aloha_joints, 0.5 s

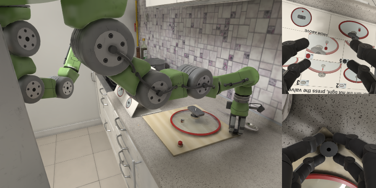R joints 26 44 28 16 146 106 -69, 616 -454 931, 0 0 -100, -99 -17 0, 11, tips 18 -13 147, 18 14 147, -18 14 147, -18 -14 146. L joints 14 -7 66 80 135 151 3, 553 242 1133, 44 -18 -88, 36 93 0, 60, tips 18 38 146, 18 -38 146, -18 -38 146, -18 38 146. Torso joints 785. Base. Camera -212 -498 1429, 76 52 -39, 55 -84 -3
[0.245, -0.126, 1.156, 1.396, 2.359, 2.635, 0.050, 0.47, 0.018, 0.038, 0.146, 0.018, -0.038, 0.146, -0.018, -0.038, 0.146, -0.018, 0.038, 0.146, 0.447, 0.766, 0.490, 0.278, 2.552, 1.853, -1.208, 0.09, 0.018, -0.013, 0.147, 0.018, 0.014, 0.147, -0.018, 0.014, 0.147, -0.018, -0.014, 0.146, 0.785, 0.000, 0.000, 0.000]

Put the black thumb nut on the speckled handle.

[0.245, -0.126, 1.156, 1.396, 2.360, 2.635, 0.050, 0.48, 0.018, 0.038, 0.146, 0.018, -0.038, 0.146, -0.018, -0.038, 0.146, -0.018, 0.038, 0.146, 0.447, 0.766, 0.489, 0.278, 2.552, 1.853, -1.208, 0.00, 0.018, 0.004, 0.140, 0.018, -0.009, 0.137, -0.018, -0.010, 0.137, -0.018, 0.008, 0.137, 0.785, 0.000, 0.000, 0.000]
